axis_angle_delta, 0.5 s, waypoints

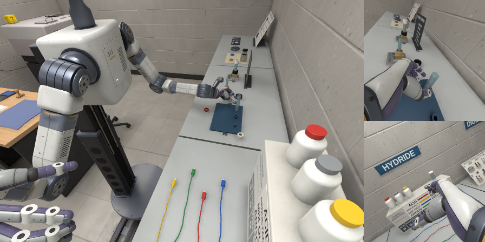R 262 -539 1273, 82 45 -35, 54 -82 21, 96, tips 15 -12 123, 21 106 124, 4 106 125, -13 107 122, -28 104 102. L 662 227 929, 79 -15 -59, -20 -98 -2, 23, tips 15 -20 124, 15 -73 126, 7 -43 74, -10 -40 66, -21 -39 60. Base. Camera 464 -655 1513, -11 75 -65, 99 9 -6

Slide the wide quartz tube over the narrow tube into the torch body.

right position: 0.0 0.0 0.0
left position: 1.4 -0.2 -1.2; rotation: 0.06 -0.81 -0.59 0.1; gripper: 1.0; thumb: -0.1 -0.7 0.0; index: 0.0 1.2 0.0; middle: 0.0 0.0 0.0; ring: 0.0 0.0 -0.1; little: 0.0 0.0 0.0
base: 0.0 0.0 0.0
